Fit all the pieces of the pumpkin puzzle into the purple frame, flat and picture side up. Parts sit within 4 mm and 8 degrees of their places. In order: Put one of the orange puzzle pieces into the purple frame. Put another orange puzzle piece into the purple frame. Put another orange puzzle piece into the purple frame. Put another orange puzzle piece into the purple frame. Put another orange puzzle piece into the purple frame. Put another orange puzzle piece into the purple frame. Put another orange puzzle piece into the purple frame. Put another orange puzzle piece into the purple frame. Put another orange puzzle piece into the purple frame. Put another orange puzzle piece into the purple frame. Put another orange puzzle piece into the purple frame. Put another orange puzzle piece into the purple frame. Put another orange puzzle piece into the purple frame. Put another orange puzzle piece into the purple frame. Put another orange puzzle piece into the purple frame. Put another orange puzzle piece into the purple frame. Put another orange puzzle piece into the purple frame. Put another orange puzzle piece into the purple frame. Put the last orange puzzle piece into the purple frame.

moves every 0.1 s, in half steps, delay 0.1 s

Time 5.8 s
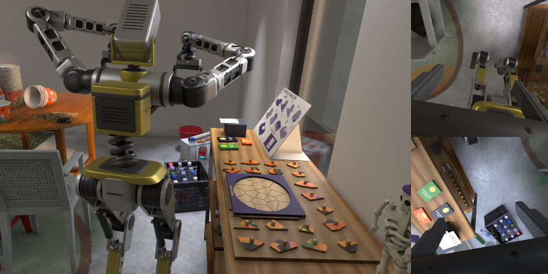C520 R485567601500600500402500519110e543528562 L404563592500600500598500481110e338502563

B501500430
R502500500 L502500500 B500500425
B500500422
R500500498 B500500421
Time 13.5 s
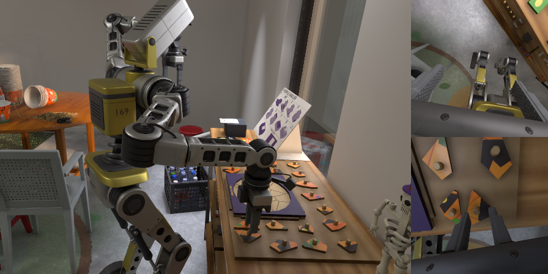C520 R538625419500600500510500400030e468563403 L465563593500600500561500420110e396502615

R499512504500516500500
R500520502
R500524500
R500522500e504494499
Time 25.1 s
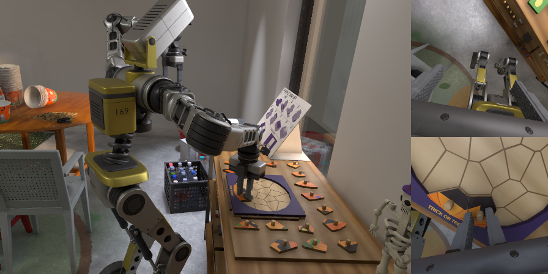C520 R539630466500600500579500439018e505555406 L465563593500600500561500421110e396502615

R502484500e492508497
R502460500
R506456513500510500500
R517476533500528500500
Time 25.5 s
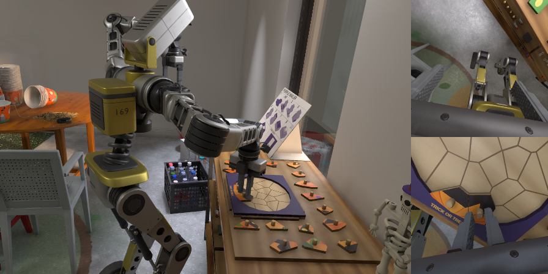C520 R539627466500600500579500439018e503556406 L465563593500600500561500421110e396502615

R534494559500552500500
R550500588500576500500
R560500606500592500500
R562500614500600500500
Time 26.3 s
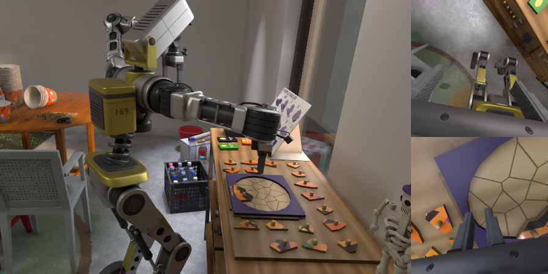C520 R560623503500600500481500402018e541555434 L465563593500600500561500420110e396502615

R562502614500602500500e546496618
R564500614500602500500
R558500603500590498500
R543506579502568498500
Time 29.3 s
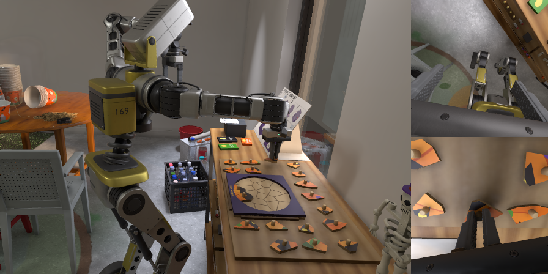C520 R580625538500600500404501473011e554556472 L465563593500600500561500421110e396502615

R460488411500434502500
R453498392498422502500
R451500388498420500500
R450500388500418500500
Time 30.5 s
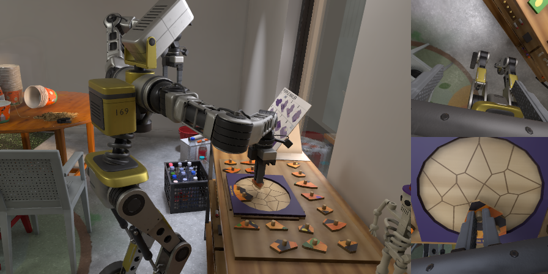C520 R552621476500600500528500404011e515557411 L465563593500600500561500421110e396502615

R468504427498446500500
R480504455498466502500
R493502481498484500500
R499500496500496500500
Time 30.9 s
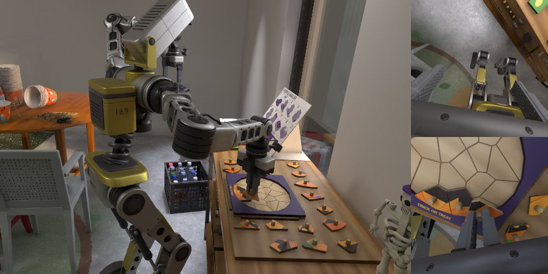C520 R544621457500600500570500429011e496557404 L465563593500600500561500421110e396502615

hold
hold
R502516500e502506500
R502530500
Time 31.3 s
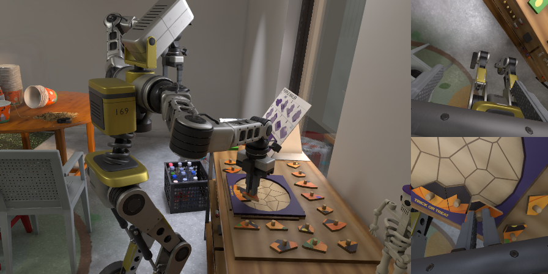C520 R543621456500600500571500430011e495557403 L465563593500600500561500421110e396502615

R500530500
R500520502
R500514502
R498514500
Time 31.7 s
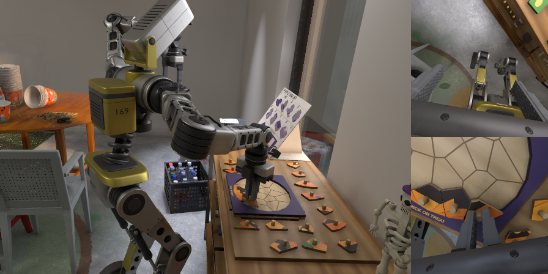C520 R544627456500600500571500430011e497557404 L465563593500600500561500421110e396502615

R496512499
R494510501
hold
R498502500
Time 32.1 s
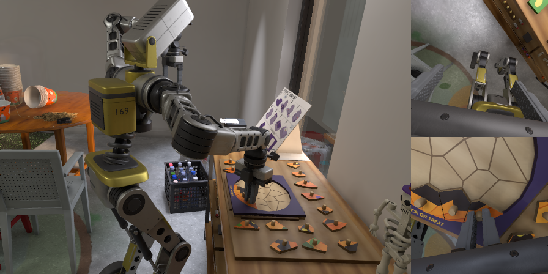C520 R543629457500600500571500430011e497557404 L465563593500600500561500421110e396502615

hold
hold
R498500500500500500510
R498500500500500500507
R500500500
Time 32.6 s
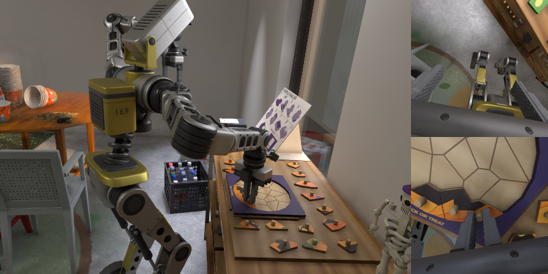C520 R542629457500600500571500430021e496557404 L465563593500600500561500421110e396502615

hold
R502486500
R500462500
R498456512500502500500
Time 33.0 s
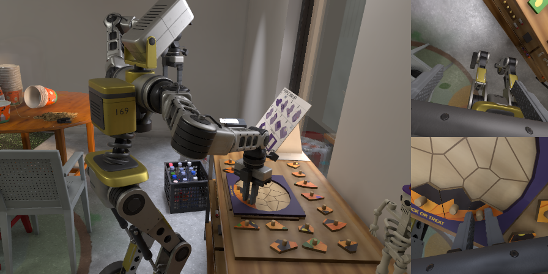C520 R543628457500600500571500430018e496556404 L465563593500600500561500421110e396502615

R495476532500506500500e521508507
R493494564500508502500e555508514
R491500594500510500500e590500531
R488500613500512500500e614494547
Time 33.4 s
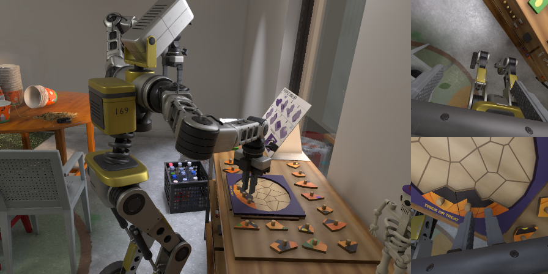C520 R542623464500600500569500427018e501557405 L465563593500600500561500421110e396501615

R487500617500514500500
R485502617500516500500
R487500617500516500500
R487500619502516500500
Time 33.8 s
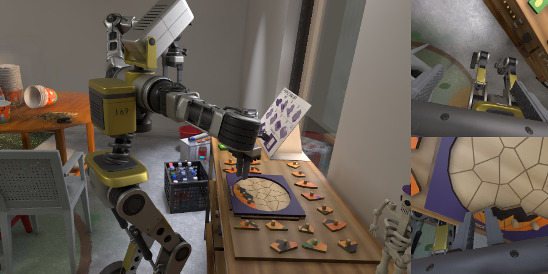C520 R539623488500600499561499421018e526556418 L465563593500600500561500421110e396502615

R485500619502514500500e590488618 Le502500500
R485502603502512500500
R491506577500510500500
R493508548
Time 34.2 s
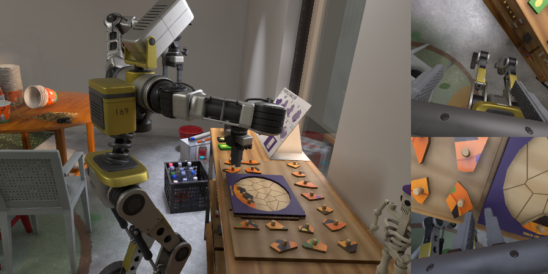C520 R536623510500600500554500416018e546554443 L465563593500600500561500421110e396502615

R497504520502502500500
hold
hold
hold
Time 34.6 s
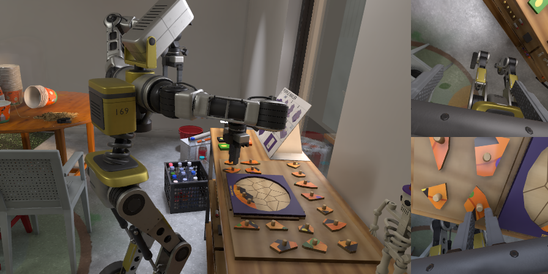C520 R535624519500600500551500414018e549554449 L465563593500600500561500420110e396502615

R500518500500500500512
R500534500
R500534500
R502524500
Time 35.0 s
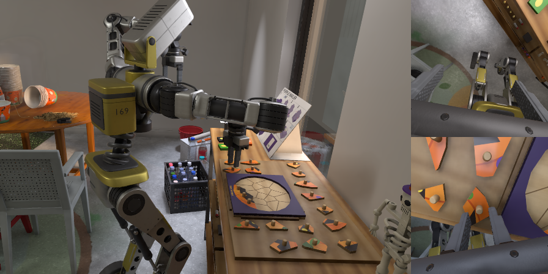C520 R535627519500600500551500414030e549556450 L465563593500600500561500421110e396502615

R500516500
R500510500
hold
hold
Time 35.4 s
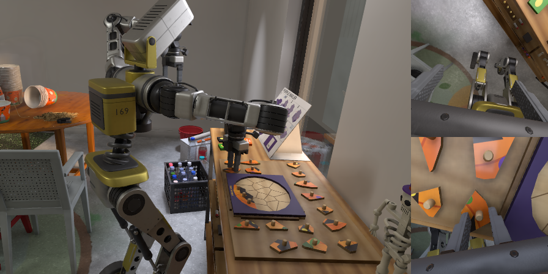C520 R535631519500600500551500414030e549557450 L465563593500600500561500421110e396502615

R500500500
hold
R500500500500500500470
hold
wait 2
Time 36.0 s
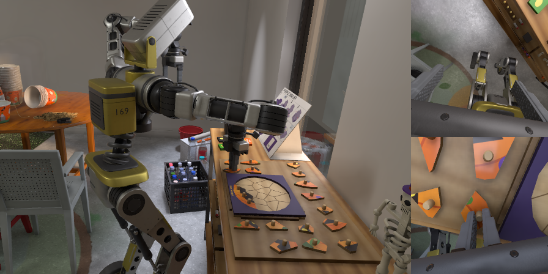C520 R535632519500600500551500414011e549557450 L465563593500600500561500421110e396502615

R500496500
R500472500
R501450496500502500500
R505450477500508500500
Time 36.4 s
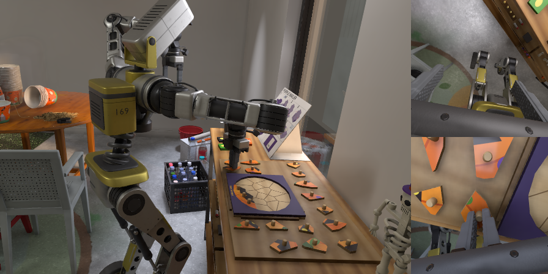C520 R535628519500600500550500414011e549557450 L465563593500600500561500421110e396502615

R515462450500518500500
R524478415500530500500
R532492387500540500500
R534500374500546500500
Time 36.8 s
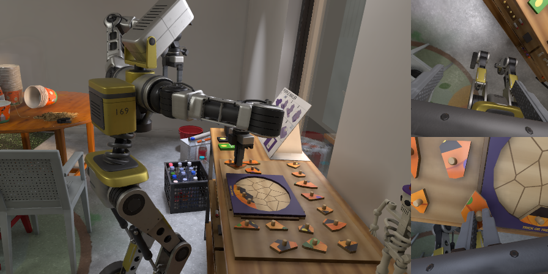C520 R539621505500600501535501406011e543554437 L465563593500600500561500420110e396502615

R535502372498546500500
R535502372498546500500e389512415
R537500372498546500500e393514432
R537500372500546502500e399514447
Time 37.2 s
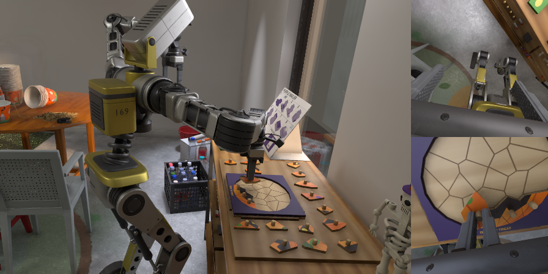C520 R546621481500600500506500400011e520556414 L465563593500600500561500421110e396502615

R536500378500544500500
R526504403498536500500
R518504432498524500500
R511502465498512500500
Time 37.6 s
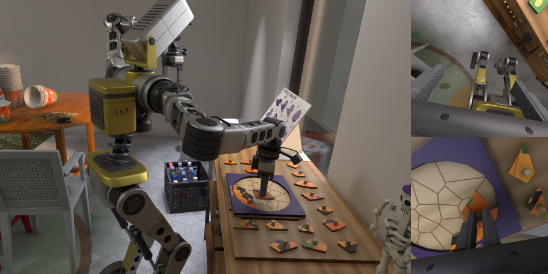C520 R553621454500600501472500404011e502558405 L465563593500600500561500421110e396502615

hold
hold
hold
hold
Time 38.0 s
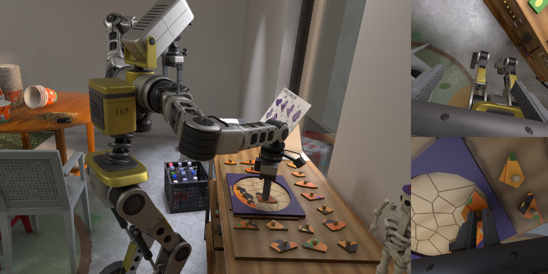C520 R554621451500600500469500405011e500558405 L465563593500600500561500421110e396502615

R500516502
R500530502
R500530500
R500520500e500508500
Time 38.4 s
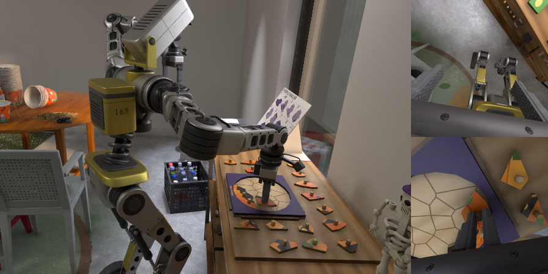C520 R554625452500600500469500405011e501558405 L465563593500600500561500421110e396502615

R500514500e500506500
R500512500
R496512497
R495510495
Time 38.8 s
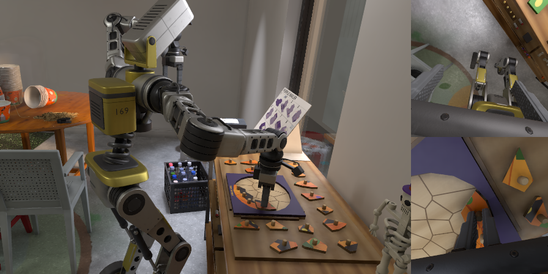C520 R554629452500600500469500405011e501558405 L465563593500600500561500420110e396502615

hold
R498502500
hold
hold
R500500500500500500510
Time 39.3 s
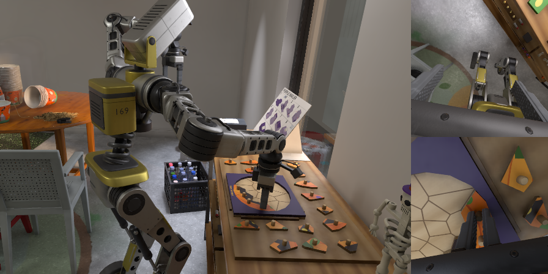C520 R553630451500600500469500405011e500558405 L465563593500600500561500421110e396502615

R500500500500500500507
hold
hold
R500496500
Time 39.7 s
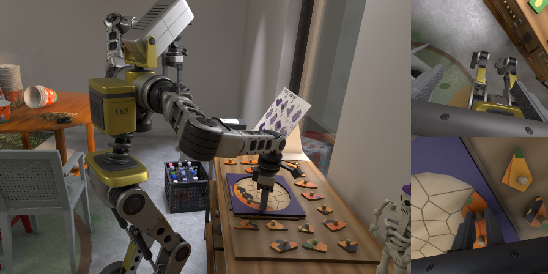C520 R553630451500600500469500405018e500558405 L465563593500600500561500421110e396502615

R500474500
R499454504
R501464522500502500500
R501486547500506500500
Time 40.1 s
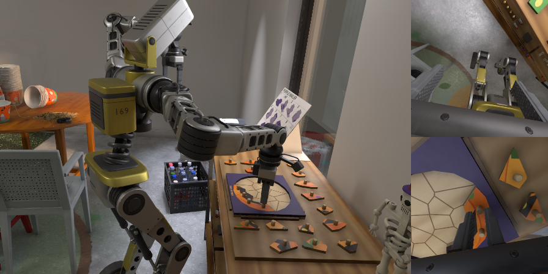C520 R553624451500600500469500405018e499558405 L465563593500600500561500421110e396502615

R504498581500510500500
R505500606500514500500
R503500620500514500500
R503500620500514500500
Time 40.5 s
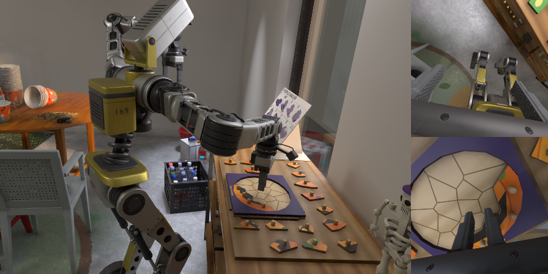C520 R554623470501600500462500408018e512557409 L465563593500600500561500421110e396502615

R503500620502516500500
R505500620502516500500
R505500620500516500500
R505500620500516500500e578486604 Le500500498
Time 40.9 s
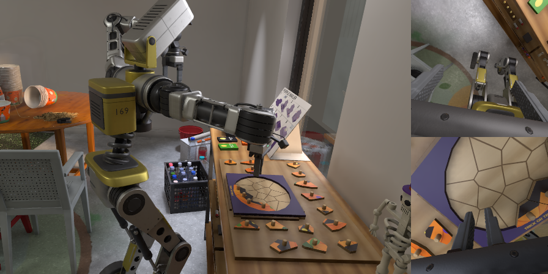C520 R555623496500600500452500412018e534555425 L465563593500600500561500421110e396502615

R505500620502516500500e567486611
R505498620502516500500e554486613
R503500620502514500500e544496615
R504500614500514498500e532502614
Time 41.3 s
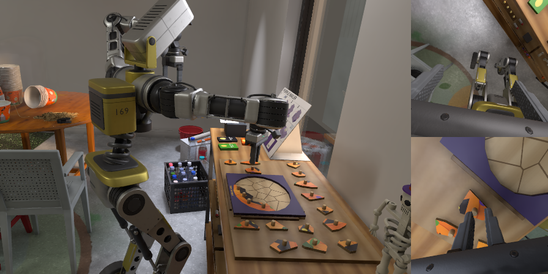C520 R556623522500600500442500419018e549552449 L465563593500600500561500420110e396502615

R503506591500512500500e519502592
R501508563502508500500
R501504533
R501502510
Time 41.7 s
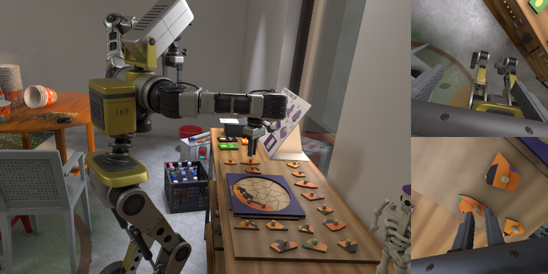C520 R556624540500600500436500424018e553553469 L465563593500600500561500421110e396502615

hold
hold
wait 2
R500516498500500500512
R500532500
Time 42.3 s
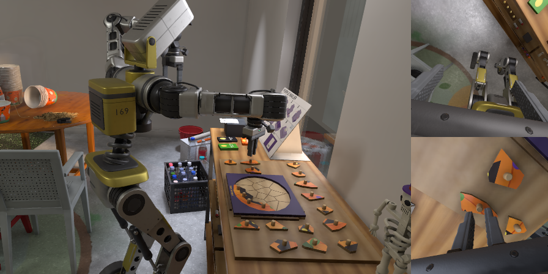C520 R556624540500600500436500423018e554553470 L465563593500600500561500421110e396502615

R500534500
R500526500
R500516500
R500510500
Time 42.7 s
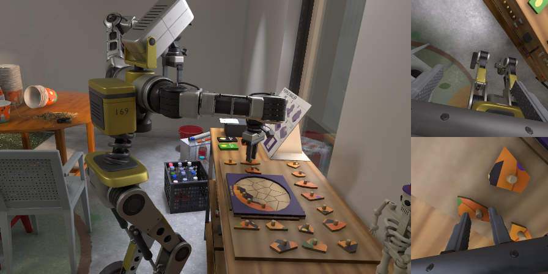C520 R556630540500600500436500423030e554556470 L465563593500600500561500421110e396502615

R500506500
hold
hold
hold
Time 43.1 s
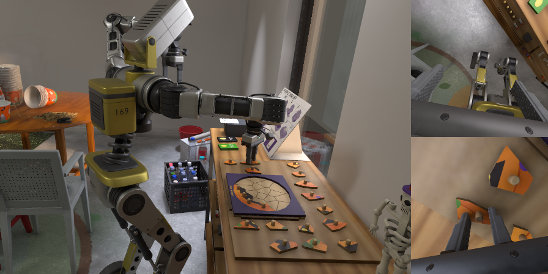C520 R556632540500600500436500423030e554556471 L465563593500600500561500421110e396502615

R500498500500500500470
hold
R500500500
hold
R500486500
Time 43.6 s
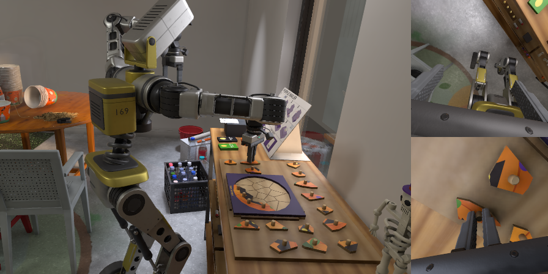C520 R556632540500600500436500423011e554556471 L465563593500600500561500421110e396502615

R500460500
R502446488500496500500
R505454462500490500500
R512472429500482500500
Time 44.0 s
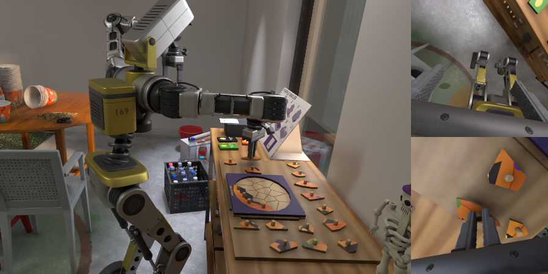C520 R556625539500600500436500423011e554554469 L465563593500600500561500421110e396502615

R519488396500472500500
R520498374498466500500
R521500368498466500500
R521500368498466502500
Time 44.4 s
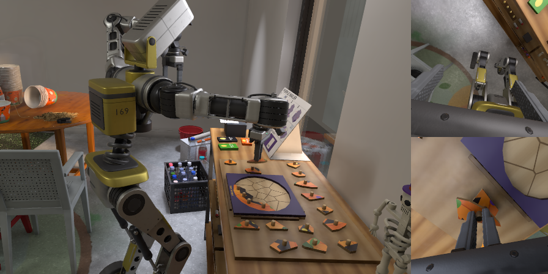C520 R559621522500600501449501414011e548553448 L465563593500600500561500420110e396502615

R521500368500464500500
R521500368500464500500
R521500368498464500500
R521500368498464500500
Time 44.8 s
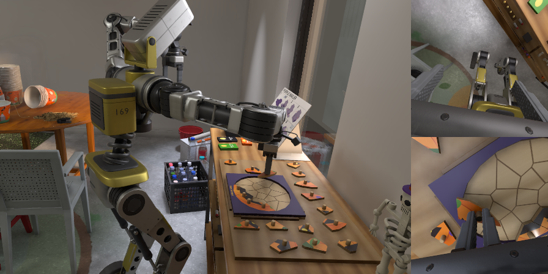C520 R564621490500600501476501403011e534555425 L465563593500600500561500421110e396502615

R521502368498464500500
R519502383500468500500e435512458
R514504415500476500500e455514475
R509504449498486500500
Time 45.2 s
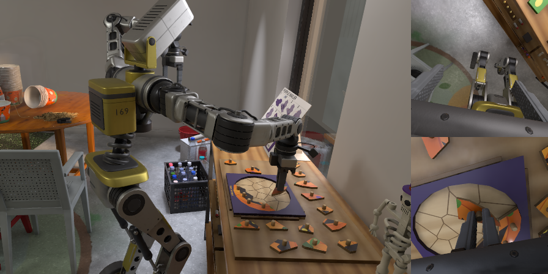C520 R569621463500600501501501400011e518557412 L465563593500600500561500421110e396502615

R505502479498494500500
hold
hold
R500514502500498500500
